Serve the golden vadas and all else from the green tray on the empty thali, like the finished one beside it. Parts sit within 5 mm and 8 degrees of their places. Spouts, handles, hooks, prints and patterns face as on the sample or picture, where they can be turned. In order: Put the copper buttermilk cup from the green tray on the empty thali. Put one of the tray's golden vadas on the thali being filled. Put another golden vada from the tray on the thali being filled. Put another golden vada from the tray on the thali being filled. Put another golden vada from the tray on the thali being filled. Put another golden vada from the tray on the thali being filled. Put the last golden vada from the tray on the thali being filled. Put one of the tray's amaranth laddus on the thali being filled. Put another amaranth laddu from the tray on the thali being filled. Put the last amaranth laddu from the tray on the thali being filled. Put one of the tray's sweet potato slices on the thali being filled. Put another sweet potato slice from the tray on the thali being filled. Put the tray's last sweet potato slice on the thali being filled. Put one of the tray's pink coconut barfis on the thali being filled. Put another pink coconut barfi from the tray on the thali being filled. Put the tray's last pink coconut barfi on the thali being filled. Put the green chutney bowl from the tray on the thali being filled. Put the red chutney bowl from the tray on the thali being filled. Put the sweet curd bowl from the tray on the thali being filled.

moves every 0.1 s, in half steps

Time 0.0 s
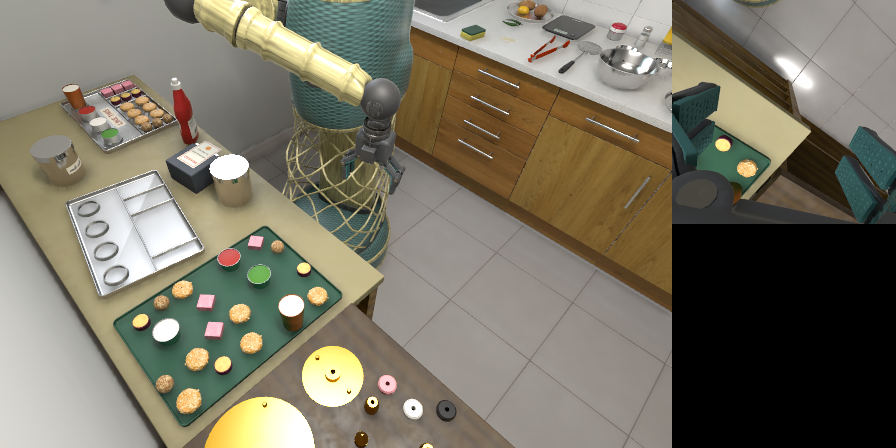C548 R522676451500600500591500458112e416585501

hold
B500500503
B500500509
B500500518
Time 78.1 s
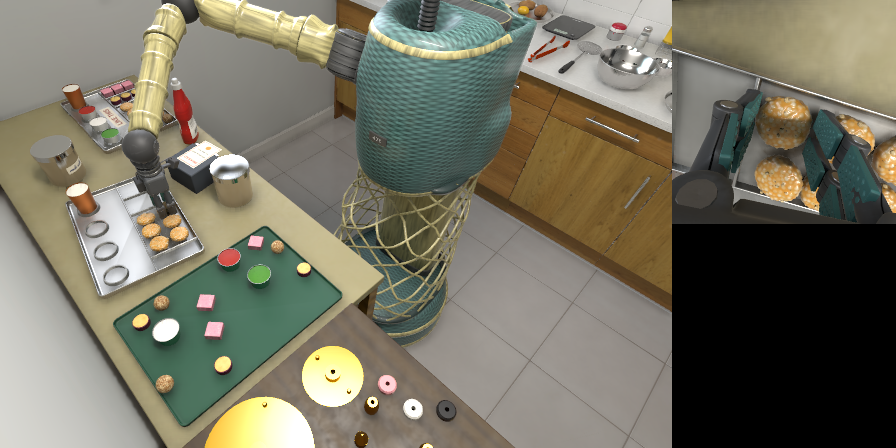C548 R371725473495600506557508418052e384619580

hold
R503486499
R503474499
R501468498499508502500
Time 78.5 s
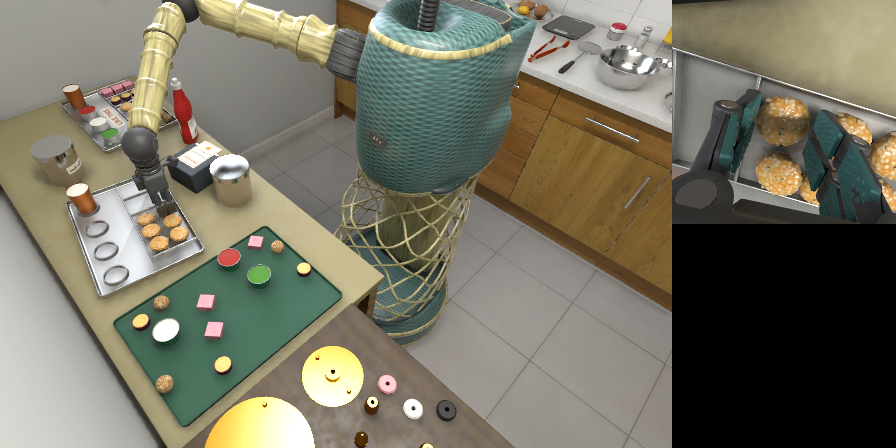C548 R371722473495600507557508418052e385618580

R501468498499518502504
R501470498499528502500
R501470498499534504500
R501468498497536503500
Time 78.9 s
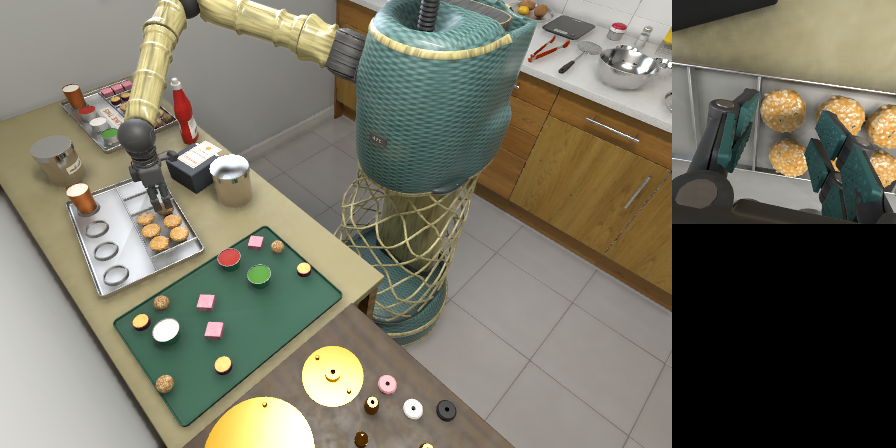C548 R370715473495600506540508409056e386616582

R499468497497536501500
R496470494497538501500
R495472492497538503500
R493472491497536503500
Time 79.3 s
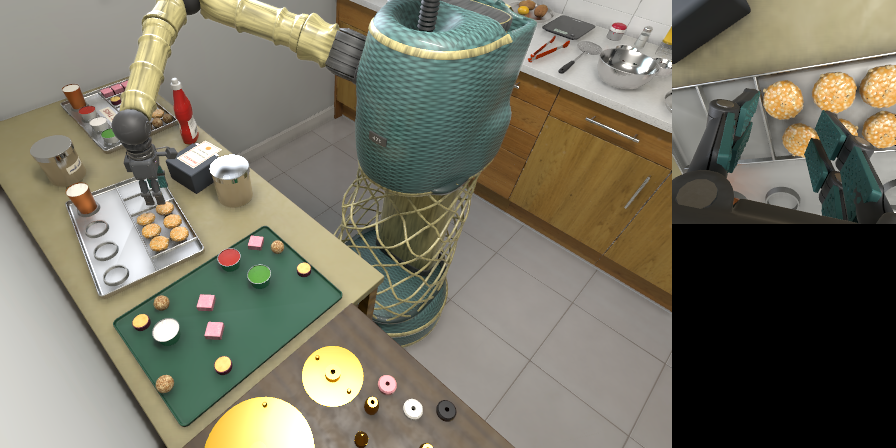C548 R370709472495600505512506401056e386613583

R491474488497536501500
R488478485496536501500
R483484481496536501500
R482490481496536501500e497500486
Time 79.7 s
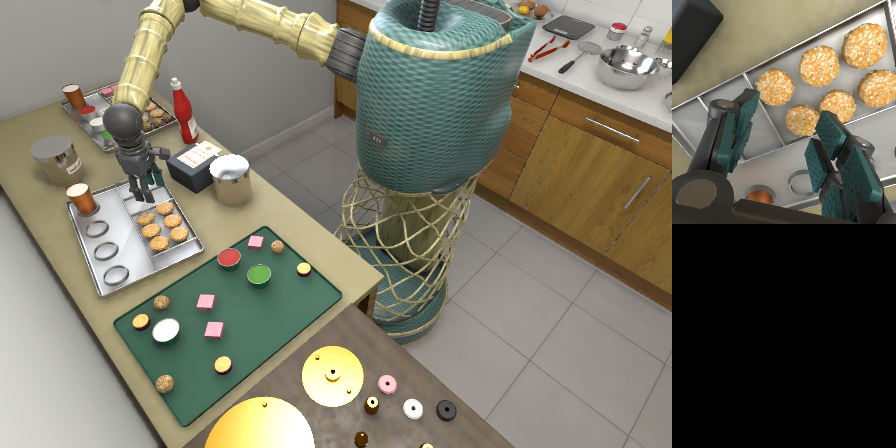C548 R367704469495600504484503401056e386611581

R480498478496536501500e495502483
R480504478495536502500e496498482
R482508479495536502500e496498482
R485516482496536501500e496504488
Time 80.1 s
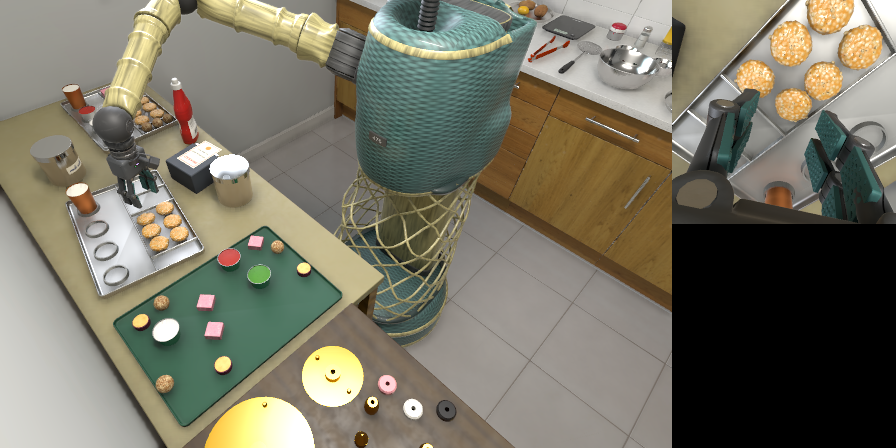C548 R363704465495600502461500408056e385611577

R488522487496536501500
R491524490495536502500
R495526492493536502500
R496528492494536500500
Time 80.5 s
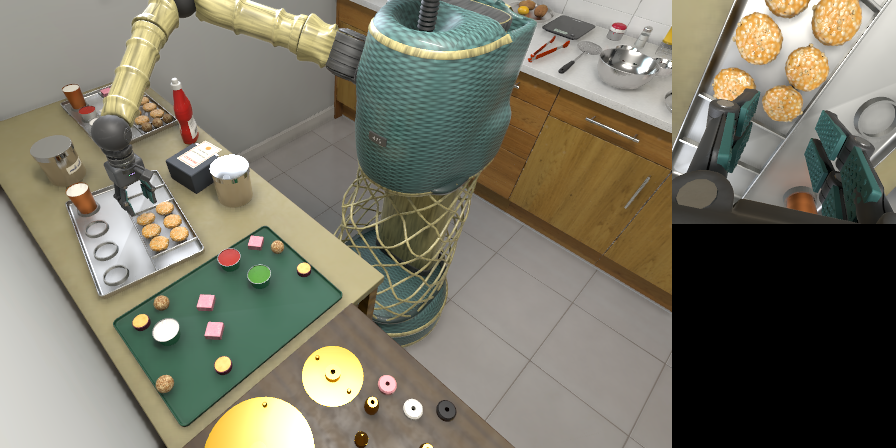C548 R360709462495600499437496423056e385613575

R498528495494534500500
R499528497494528500500
R500526500496520501500
R500516500497510501500
